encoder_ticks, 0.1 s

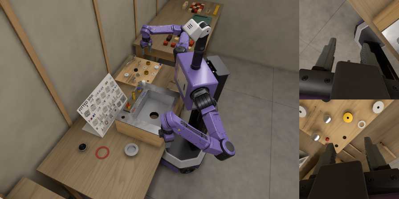R joints 81 121 109 124 60 119 -144, 280 -514 282, 0 0 -100, -95 -31 0, 59. L joints 154 101 52 128 -14 -157 101, 340 399 327, 0 0 -100, 0 -100 0, 51. Torso joints 764. Base. Camera 540 917 1323, -13 -64 -76, -98 20 0
2964,3426,3286,3457,2730,3398,410,59,3801,3196,2643,3502,1893,258,3195,51,764,0,0,2048

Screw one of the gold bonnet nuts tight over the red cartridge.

2986,3427,3143,3474,2722,3257,439,59,3801,3196,2642,3501,1893,258,3194,51,764,0,0,2048
